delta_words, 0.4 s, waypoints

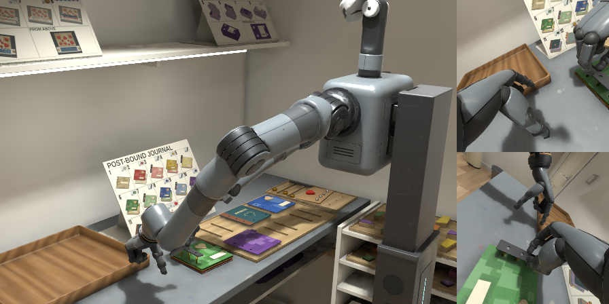R -114 738 1568, -4 100 -3, -82 -5 -58, 0, tips 17 36 122, 24 56 122, 6 45 63, -14 42 56. L -205 745 1439, 16 97 19, 79 -1 -61, 64, tips 17 8 123, 29 -101 125, 6 -44 75, -13 -40 66. Base. Camera 806, 1 27 96, 100 -3 0

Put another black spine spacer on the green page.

R down 3 tipaway 1 tipright 1t501505498i499496499m500500500r500500500 L right 0 close 1t500500500i500500500m500500500r500500500
